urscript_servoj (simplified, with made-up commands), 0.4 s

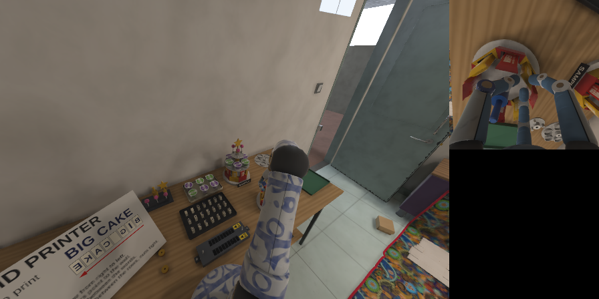R joints 55 39 6 86 1 56 -41, 404 -391 115, 4 7 -100, 99 -17 3, 19, tips 0 -17 147, 15 9 147, -15 8 147. Torso joints 525. Base. Camera 17 106 770, 72 -42 -55, -50 -87 0
servoj([0.9551, 0.6873, 0.1031, 1.5007, 0.0124, 0.9778, -0.7141])
rq_move(221)
set_thumb([0.000, -0.017, 0.147])
set_index([0.015, 0.009, 0.147])
set_middle([-0.015, 0.008, 0.147])
set_torso([0.525])
set_base([0.000, 0.000, 0.0000])

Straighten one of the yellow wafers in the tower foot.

servoj([0.9546, 0.6909, 0.1025, 1.5039, 0.0123, 0.9695, -0.7139])
rq_move(228)
set_thumb([0.000, -0.014, 0.147])
set_index([0.013, 0.008, 0.147])
set_middle([-0.012, 0.007, 0.147])
set_base([0.000, 0.000, 0.0001])
